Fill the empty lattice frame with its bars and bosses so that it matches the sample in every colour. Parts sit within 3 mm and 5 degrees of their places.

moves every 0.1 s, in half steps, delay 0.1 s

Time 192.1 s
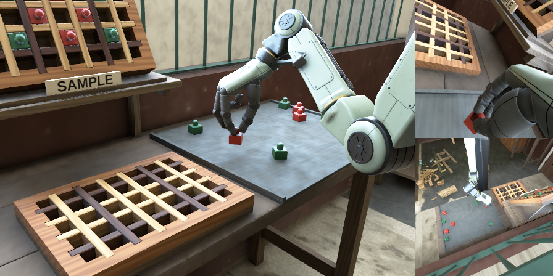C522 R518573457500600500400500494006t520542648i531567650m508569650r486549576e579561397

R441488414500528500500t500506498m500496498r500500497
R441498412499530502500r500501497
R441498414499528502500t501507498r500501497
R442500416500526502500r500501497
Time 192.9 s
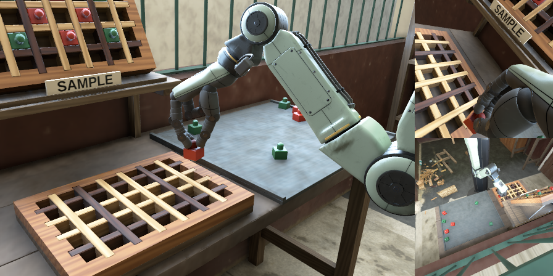C522 R493570420500600501407500536006t519542648i531566649m509569649r486551569e580565376

R448508424499524502500
R454514433500522502500
R467520453500514502500
R481522472499508502500
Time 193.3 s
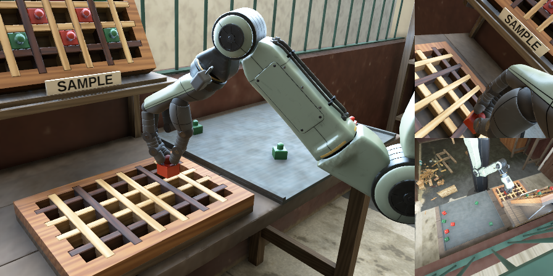C522 R482573405499600501414499552006t519542648i531566649m509569649r486551568e578565372

R493514489
hold
hold
hold
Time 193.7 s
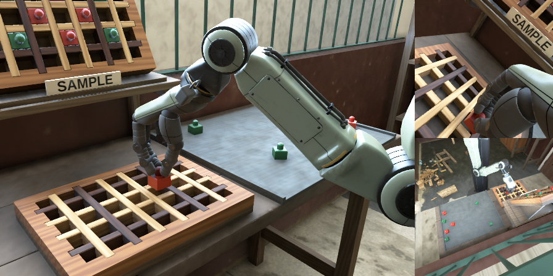C522 R480575402499600500416499554006t519542648i531566649m509569649r486551568e579565371

R498504499506500500500
R497510497510500499500
R500516498
R500518500
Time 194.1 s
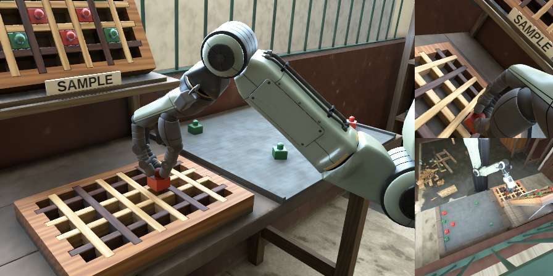C522 R480577402499600505416496554006t519542648i531566649m509569649r486551568e580566371

R500522500
R500524500
R500522500
R500514500
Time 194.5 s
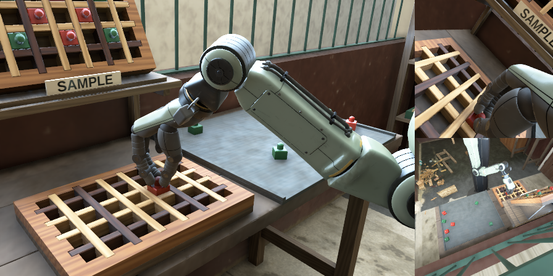C522 R480582402499600505416497554006t519542648i531566649m509569649r486551568e583566370

R500508500
hold
hold
hold
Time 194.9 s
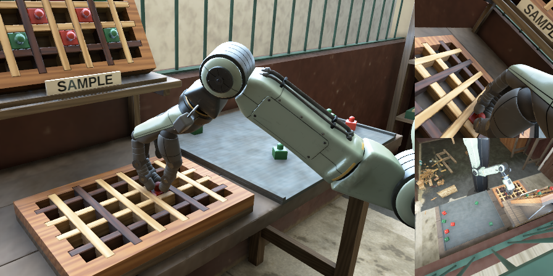C522 R480583402499600505416496554006t519542648i531566649m509569649r486551568e583566370

R500498500t500504499i500499500m500498499
Rt501500500i500499500m500499500
R500498500t500499500i500501500m500501500
R500498500t500499500
R500496500t500499500i500501500m500501500
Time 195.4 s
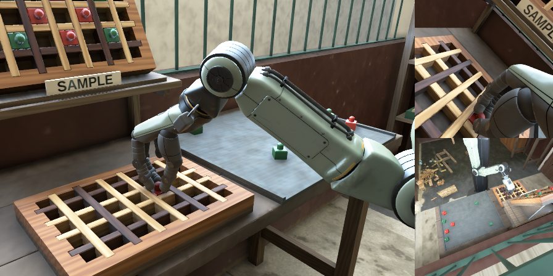C522 R480583402499600505416496554009t520540648i531567650m509570649r486551568e583566370

R500492502t500499500i500502500m500502500
R511476510t500495500i500506500m500506500r500500501
R524462521t500491500i500512500m500510500r500498506
R543466541500502500500t500493500r500497508
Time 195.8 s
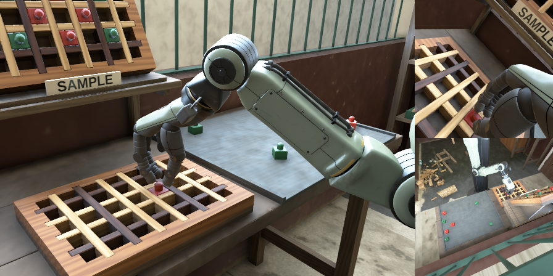C522 R482578404498600505416496554019t520536648i531573650m509576649r486550569e583566370

R561478561498502499500r500498508
R566490572498502499500r500500506
R561498577
R556500583500502498500r500500502
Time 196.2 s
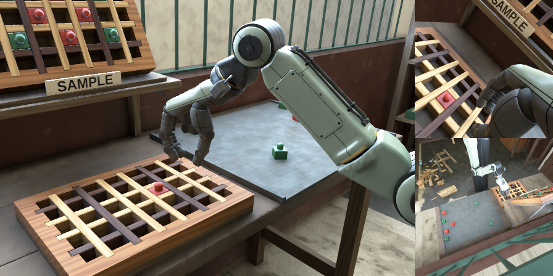C522 R496575420498600503416497555029t520532648i531580650m509580650r486549578e587566371

R551500586
R542500591500504498500r500500501
R534500594
R526500596
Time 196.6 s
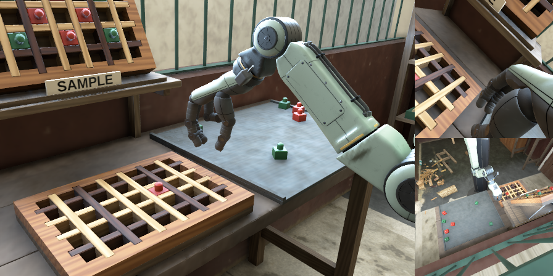C522 R506575440499600502417498556029t520532648i531580650m509580650r486549580e585566376

R518500596500502500500
R507500599
R498500599500504498500
R488500598
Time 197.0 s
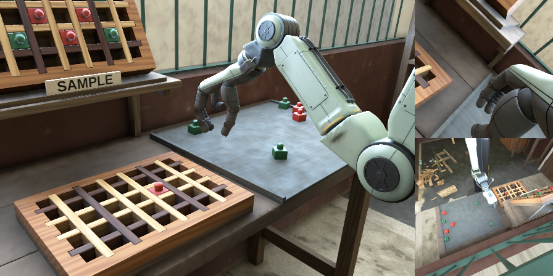C522 R508575462500600501418499557029t520532648i531580650m509580650r486549580e578563389

R479500598
R473500596502502500500
R466500593500504500500
R460502588
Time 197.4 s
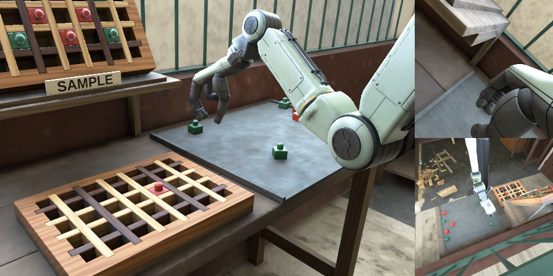C522 R503575484500600499419501559029t520532648i531580650m509580650r486549580e570557405

R458508579
R467514558502502501500
R478518535
R487512516
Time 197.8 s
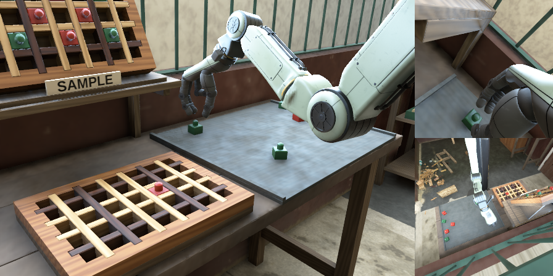C522 R496578497500600499420501560029t520532648i531580650m509580650r486549580e565550415

hold
hold
hold
hold
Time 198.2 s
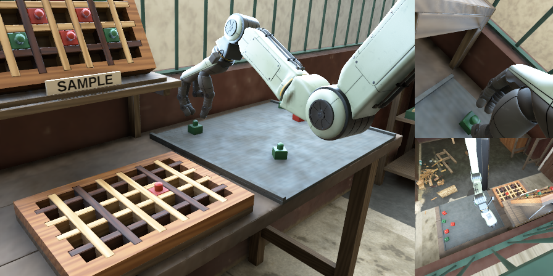C522 R495579498500600500420500560029t520532648i531580650m509580650r486549580e564550415

hold
R500516500t500502500i500498500m500497500
R500532498t500504500i500496500m500495500
R500530498
R498518500t500503500i500496500m500495500
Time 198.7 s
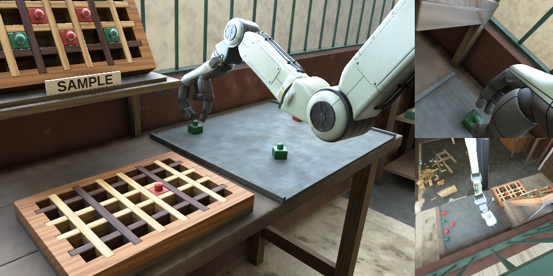C522 R495583498500600500420500560023t520534648i531577650m509577650r486549580e565551413

R500508500t500503500i500496500m500495500
Ri500496500m500495500
Rt500503500i500496500m500495500
Rt500503500i500496500m500495500
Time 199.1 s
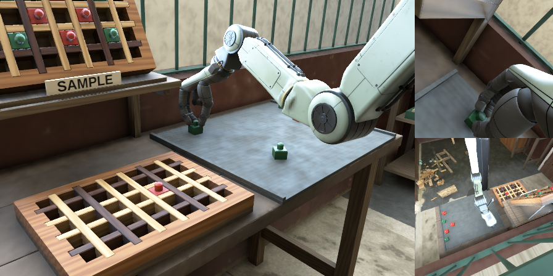C522 R495585498500600500420500560015t520537648i531573650m509571650r486549580e565552413

Rt500503500i500496500m500495500
Rt500503500i500495500m500495500
R500496500t499499500i500495500m499500500
R500490500i500495500
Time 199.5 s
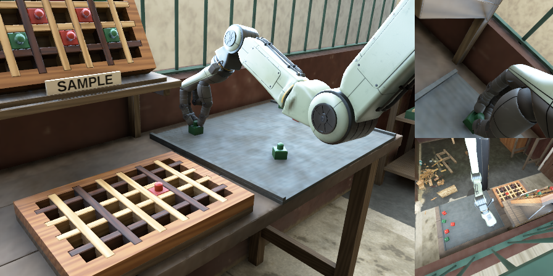C522 R495585498500600500420500560008t520539649i531568650m509566650r486549580e565552413

R500468500t500502500i499500500m500498499
R503444497t501507499i499499499m500495499r500500499
R516436475t501508498i499499498m500495498r500500496
R532444448t500507498i500497499m500496498
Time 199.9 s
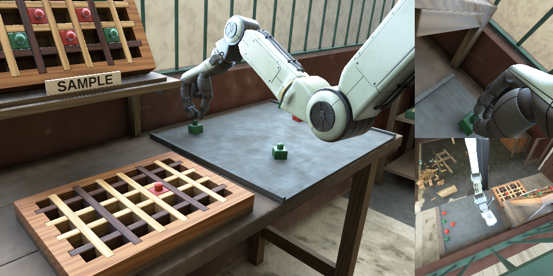C522 R496576497500600501420499560003t520542648i530565649m508564649r486549579e565551414

R543464425498498500500t499500501i501499501m500499501r500500501
R545484410498496500500t499500502i501499502
R541496403i500498501r500500503
R532500399500498498500t500504500
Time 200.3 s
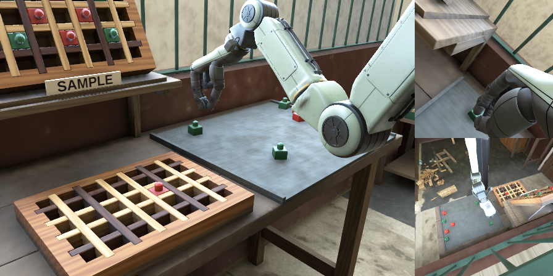C522 R505569480499600501419498559000t519545649i531564650m508562650r486549579e572559401

R519502396500496498500t500502500m500499500
R506502393t500505499i499497499m500498499r500500499
R492502395t501508497i499496498m500496498r500500496
R478502396498496500500t501509497i499496498
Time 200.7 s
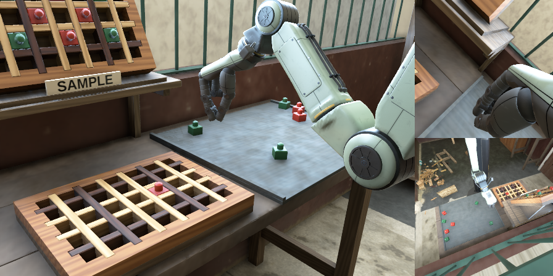C522 R508569457499600502418498557000t519548649i530561650m508561650r486549579e578564386

R463504402t500502499i500499499m500499499r500500496
R452502407498496500500i500499500r500500497
R439502412r500501497
R430502421498498500500
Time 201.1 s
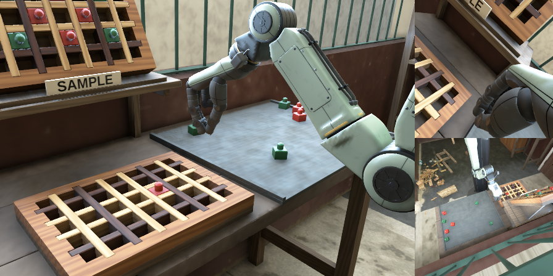C522 R499569435498600502417498555000t519548648i531561650m508561649r486549574e580565378

R428510429498496500500
R429518440
R448526459500498502500
R470530479
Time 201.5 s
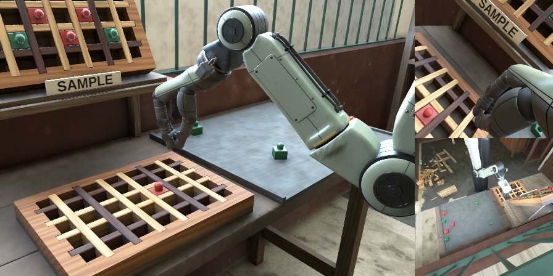C522 R483572420499600502416498554000t519548648i531561650m508561649r486550572e575565376

R487520491
Rr500500501
hold
hold
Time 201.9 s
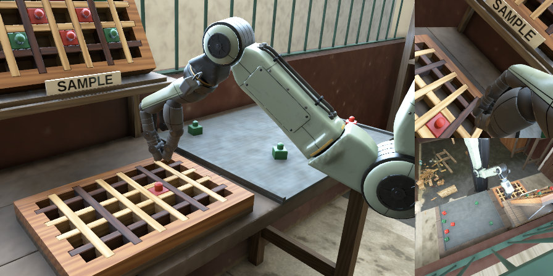C522 R481575418498600502416497554000t519548648i531561650m508561649r486550573e576565375

R520500514t500501500i500501500m500501500
R543498530500498500500t500494501i501510502m500508501r500499503
R562498548t500487501i501514501m501516502r500499505
R571500562498496499500t500485500i500515500m500517500r500499506
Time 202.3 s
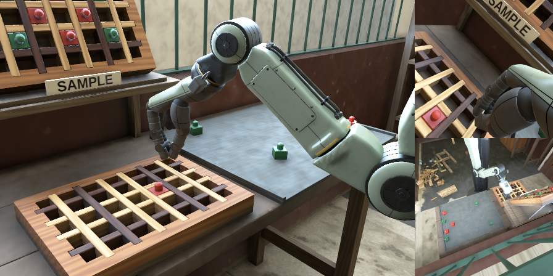C522 R487575423498600502415497553001t519546649i531566651m508566650r486549575e581565375

R572500573t500489500i500514500
R566500580500498498500i499507499
R557500587500498498500
R546500592500496498500
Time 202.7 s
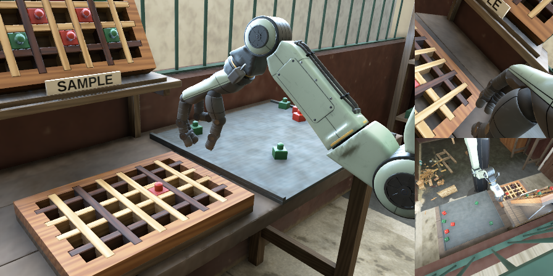C522 R502575440498600500414498551029t519533649i531581650m508580649r486548580e583565379

R533500597
R518500603502498500500
R502500605502496500500
R489500602
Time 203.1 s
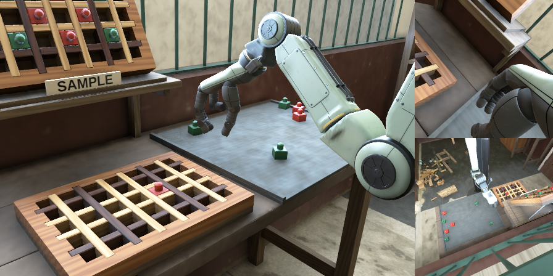C522 R509575462498600500412499548029t519532649i530580650m508580649r486548580e577562392

R476500601500498498500
R465500598
R455504592502498500500
R452510580
